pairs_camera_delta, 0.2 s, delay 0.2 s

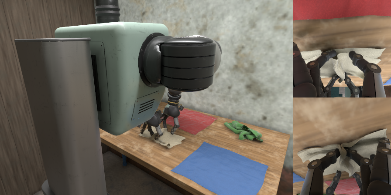R 45 204 954, 15 90 41, -61 -24 75, 0, tips 0 -11 143, 23 88 141, 0 6 143, -23 78 145. L 124 178 1018, -12 97 22, 61 24 -75, 29, tips 0 25 146, 23 -101 130, 0 -21 147, -23 -102 129. Base. Camera 520, -2 -95 -32

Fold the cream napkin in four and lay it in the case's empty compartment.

R: position x=-1 y=-13 z=-5 rotation rx=+0.1 ry=+0.0 rz=+0.0 grip=+1 thumb thumb_x=+0 thumb_y=+6 thumb_z=-2 index index_x=+0 index_y=+0 index_z=-1 middle middle_x=+0 middle_y=-8 middle_z=-3 ring ring_x=+0 ring_y=-1 ring_z=+0 | L: position x=+0 y=-8 z=-3 rotation rx=+0.1 ry=+0.0 rz=+0.0 grip=+7 thumb thumb_x=+0 thumb_y=+4 thumb_z=-1 index index_x=+0 index_y=-2 index_z=-2 middle middle_x=+0 middle_y=-6 middle_z=+0 ring ring_x=+0 ring_y=+0 ring_z=+0 | base forward=+0 left=+0 turn_left=+0.0
